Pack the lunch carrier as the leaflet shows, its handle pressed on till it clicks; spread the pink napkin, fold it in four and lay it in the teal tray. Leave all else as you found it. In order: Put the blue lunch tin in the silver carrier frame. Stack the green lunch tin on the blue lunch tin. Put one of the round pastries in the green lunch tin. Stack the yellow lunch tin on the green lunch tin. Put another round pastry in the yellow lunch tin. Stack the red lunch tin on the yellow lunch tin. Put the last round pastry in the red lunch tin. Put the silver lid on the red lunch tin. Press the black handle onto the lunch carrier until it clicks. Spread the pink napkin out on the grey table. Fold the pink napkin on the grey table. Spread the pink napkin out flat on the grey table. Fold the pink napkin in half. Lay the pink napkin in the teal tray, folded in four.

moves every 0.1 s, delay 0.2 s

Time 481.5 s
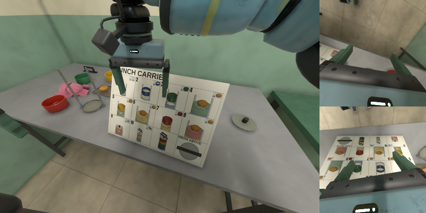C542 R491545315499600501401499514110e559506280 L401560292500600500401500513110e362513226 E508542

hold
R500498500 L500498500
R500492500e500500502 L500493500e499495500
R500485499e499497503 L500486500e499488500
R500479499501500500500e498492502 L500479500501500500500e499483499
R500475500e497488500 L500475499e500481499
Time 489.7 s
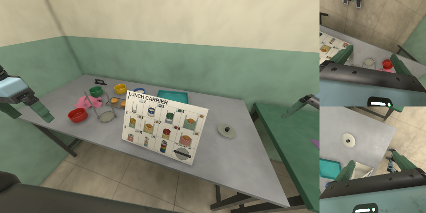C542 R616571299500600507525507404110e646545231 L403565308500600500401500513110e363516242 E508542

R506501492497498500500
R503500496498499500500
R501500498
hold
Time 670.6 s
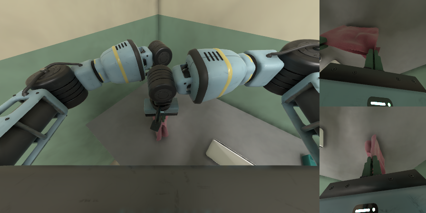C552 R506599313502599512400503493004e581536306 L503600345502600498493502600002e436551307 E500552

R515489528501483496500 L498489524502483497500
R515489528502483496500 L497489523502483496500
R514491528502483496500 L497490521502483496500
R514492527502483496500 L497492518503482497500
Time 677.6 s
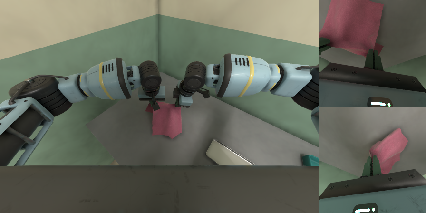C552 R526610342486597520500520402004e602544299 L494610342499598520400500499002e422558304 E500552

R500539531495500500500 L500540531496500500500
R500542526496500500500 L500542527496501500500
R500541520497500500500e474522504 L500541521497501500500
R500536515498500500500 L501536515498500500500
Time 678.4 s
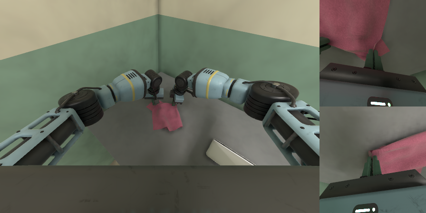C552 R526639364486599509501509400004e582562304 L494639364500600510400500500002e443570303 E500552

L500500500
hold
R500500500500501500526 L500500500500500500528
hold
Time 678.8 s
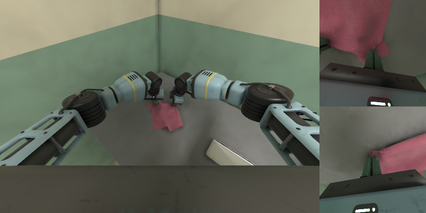C552 R526640365486599510501510401004e582563304 L494640365500600509400500500002e444571303 E500552

hold
hold
hold
hold
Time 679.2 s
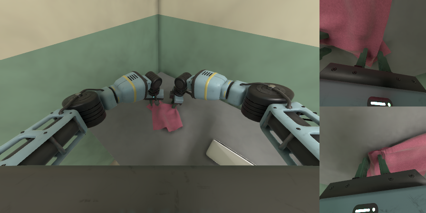C552 R526640365486599510500510401030e582563304 L494640365500600509400500500030e444571303 E500552

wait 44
R500499500500500500506 L500499500500500500505
R501493499 L500493500
R502484497500500500509 L500486500500500500509
R502477494499503500500 L499479500500503500500e492487504
R502475490499507499504 L497477500499506500504
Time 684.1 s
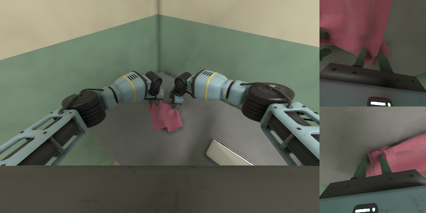C552 R526639365486599510500510400036e582563304 L494639365500600509400500500035e444570303 E500552

R499480486499512499500 L494480500499510500500
R497486483498516499503 L493486499498513500503
R495491482498518499500e504489501 L492491500498516501500
R495492482498519498503 L492492500498517501503
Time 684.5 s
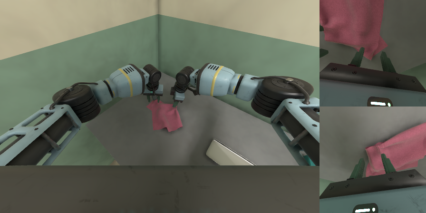C552 R526629361488599511490509401049e588557304 L493630365500600509400500509048e440566305 E500552

R495493481497519498500 L491494500498517501500
R495492481497519499500 L491494500497517501503
R494492481498519499500 L492494499497517501500
R494492481498519499505 L492494500498517501500
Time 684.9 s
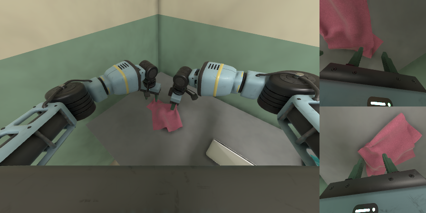C552 R524626353493599510463507407055e589553304 L489627365501600506405499532054e437564305 E500552

R492494481498518499500 L491494500498516501500
R490495481498519499500e494494502 L491495500498514501503
R485497482498519499500 L494496500499510500500
R481498484497519500500 L497498500499506500500
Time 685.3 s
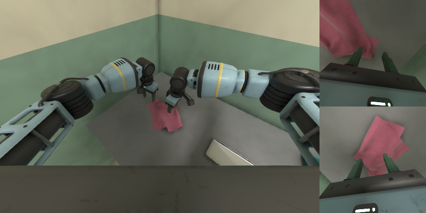C552 R521623345497600509439505421060e589551304 L486624365501600502416500555057e435562305 E500552

R478501485497519500500
R478501485498519500500 L500500500500501500500
R476501485498519500500 L500499499500501500500
R476501485497519500500
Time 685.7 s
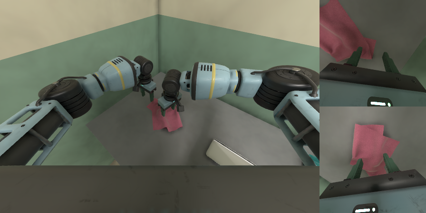C552 R514622338499600506419503441060e584551306 L484623365501600500423501563060e435562306 E500552

R476501485497519501500e481501503 L500500500
R476501485498518501500
R477501486498518500500
R479501487498516500500
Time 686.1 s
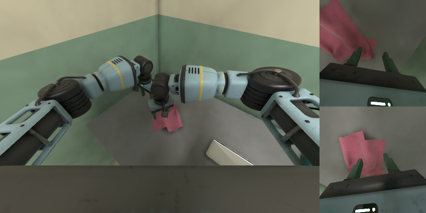C552 R504622331500600502406501466060e575552307 L484623364501600500423501564060e434561306 E500552

R485500490499512500500
R492500494499507500500
R496500498499504501500
R497501499
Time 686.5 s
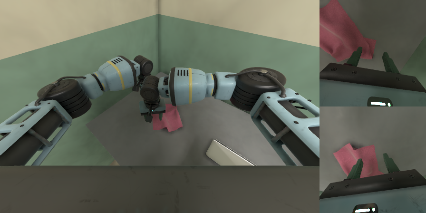C552 R495623326500600500401500488060e568553307 L484623364501600500423501564060e434561306 E500552

hold
hold
hold
R501508500500500500493
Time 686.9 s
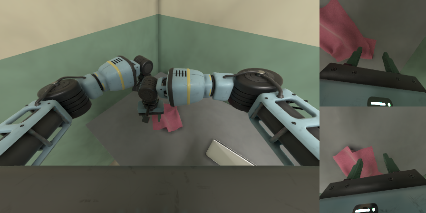C552 R493623325500600499400499492060e567554307 L484623364501600500423501564060e434561305 E500552

R502519500501500500488
R503531500501500499500
R504538500e496518497
R503537500e496517497
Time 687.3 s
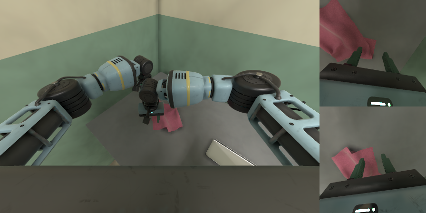C552 R494627325500600500400500492048e567556307 L484623364501600500423501564060e434561306 E500552

R501529500
R500519500
R500510500
R500504500
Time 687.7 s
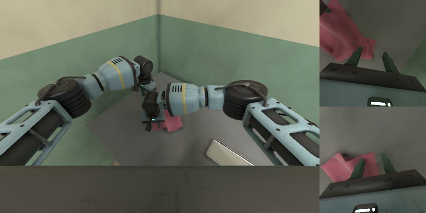C552 R495641325500600500400500492048e566563305 L484623364501600500423501564060e434561305 E500552

hold
hold
R500502500
R500502500500500500460
R500502500500500500460
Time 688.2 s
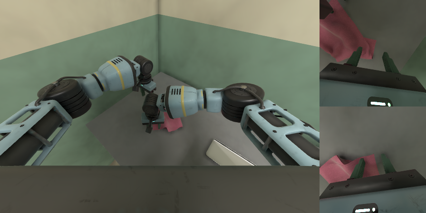C552 R495644325501600500400501492048e565565305 L484623364501600500423501564060e434561306 E500552

R500502500500500501460
R500502499500500501466
hold
hold
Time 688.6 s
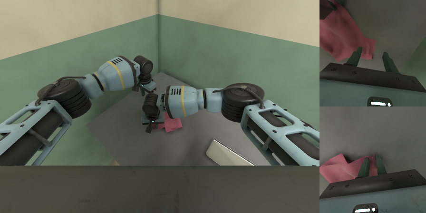C552 R495644325501600501400501492013e565565305 L484623364501600500423501564060e434561306 E500552

hold
hold
R503496501499497500500
R507489502499494500500
R514478505500490500500
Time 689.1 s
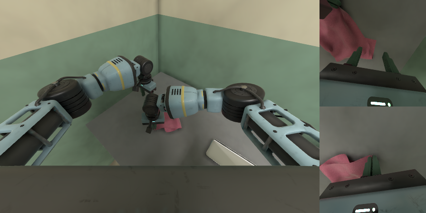C552 R495644325500600501400501491002e565565305 L484623364501600500423501564060e434561306 E500552

R520471506500486500500
R525473508500483500500e525479501
R528479509500483500500e526482500
R530483510500483500500e528485498
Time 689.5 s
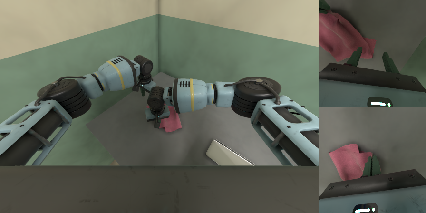C552 R502634327500600500403500475002e572560306 L484623364501600500423501564060e434561306 E500552

R530487509500484500500
R522489507500488500500
R513495503499493500500
R507497502500496500500
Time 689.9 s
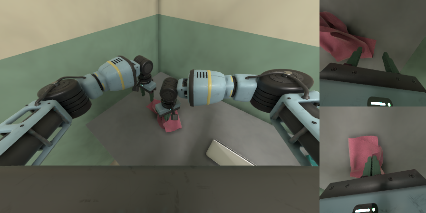C552 R514627331500600501412500452002e583553305 L484623364501600500423500564060e434561305 E500552

R504498502
hold
hold
hold
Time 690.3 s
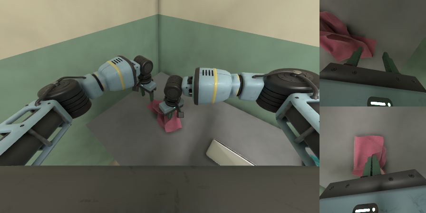C552 R517626332500600501415500448002e587552305 L484623364501600500423501564060e434561305 E500552

hold
hold
R499501500
R499501500500499500500
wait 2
L499508501500499500489
L498519502500499501482
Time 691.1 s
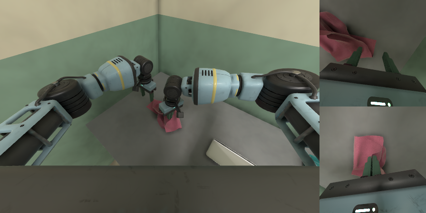C552 R517626332500600501415500447002e587552305 L484623364501600500423501564060e434561305 E500552

L498532502500498501500e508512498
L498538503e510515497
L497537503501498500500e511516496
L499530502
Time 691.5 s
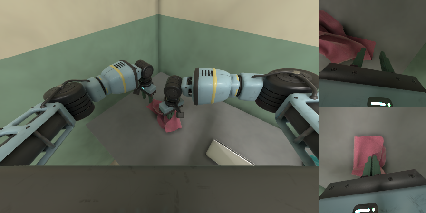C552 R517626332500600501415500447002e587552305 L483630365500600500422500563042e436564305 E500552

L499519501
L500512499
hold
hold
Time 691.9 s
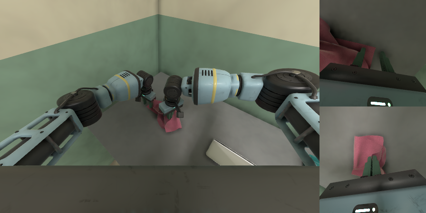C552 R517626332500600501415500447002e587552305 L483643366500600500421500561042e441570303 E500552

hold
L500503500
L500503500500500500460
L500503500500500500460
L499503500500499501468
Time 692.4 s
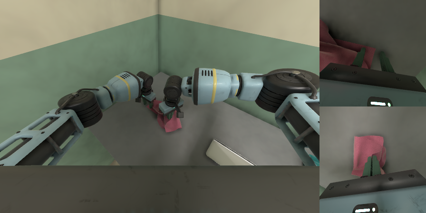C552 R517626332500600501415500447002e587552305 L483644366500600501421500561042e441571303 E500552

hold
hold
hold
hold
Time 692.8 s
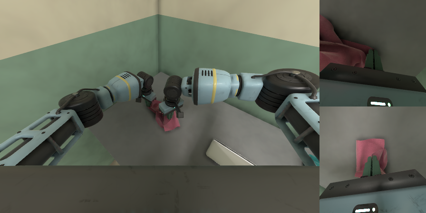C552 R517626332500600501415500447002e587552305 L483644366500600500421500561001e441571303 E500552

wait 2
L498500500500500500525
L498497500499500500540
L496495503498500498540
L496496504498500496533
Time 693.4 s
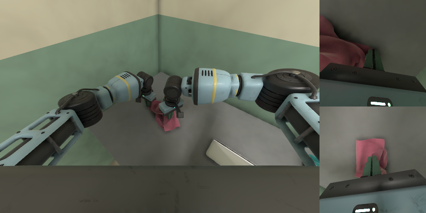C552 R517626332500600501415500447002e587552305 L483644366500600500421500561011e441571303 E500552

L496499503
hold
L500504500
L500507500
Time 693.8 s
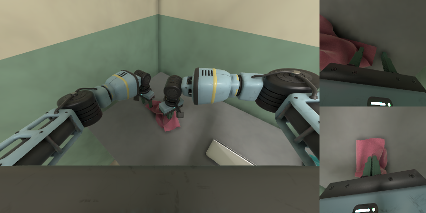C552 R517626332500600501415500447002e587552305 L481643367503600498421504561051e441570303 E500552

L500506500
hold
L500503500499500500500
hold
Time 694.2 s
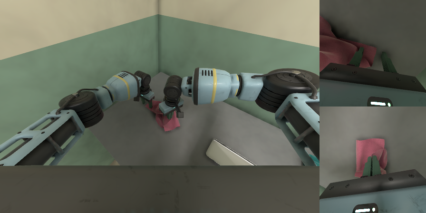C552 R517626332500600501415500447002e587552305 L481644367503600498421504561051e442571304 E500552

hold
L502503499
L504502497500501499486
L506502495
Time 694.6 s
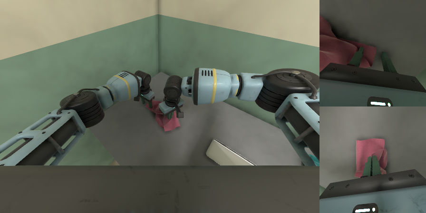C552 R517626332500600501415500447002e587552305 L481644367503600498421504561051e442571303 E500552

L508502494499500499480
L509502493
L509502493500500499490
L508502494500500499490
